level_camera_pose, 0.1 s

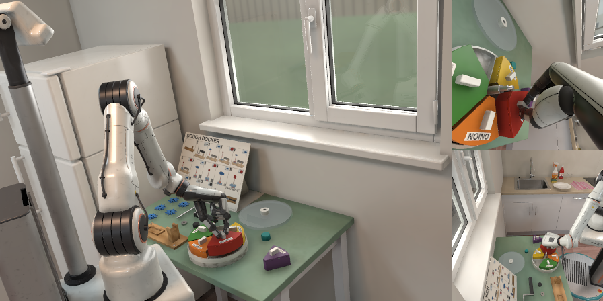R -142 840 1397, 24 85 -46, 92 -5 39, 0, tips 21 52 176, 23 81 178, 9 64 89, -14 60 80, -31 59 72. Base. Camera 957, -5 36 93, 99 15 0
R465710599524585454592495539000t500500500i500500500m500500500r500500500l500500500 B500500500

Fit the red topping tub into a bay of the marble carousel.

R464710600t502516495i502484494m500499500l501500500
